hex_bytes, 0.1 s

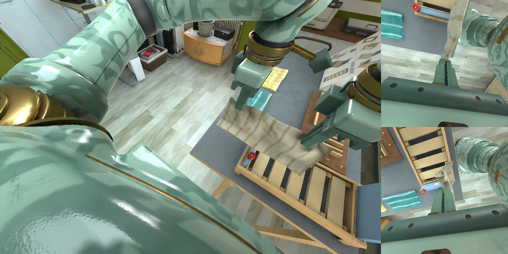R 254 253 137, 0 100 0, -62 0 -79, 2. L 129 251 238, -1 100 -1, -60 -1 -80, 2. Base. Head 37 56. Camera 544, 0 83 56, 100 0 0

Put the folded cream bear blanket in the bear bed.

800800800800800800F78800800800800800800F7882F6AE800800800
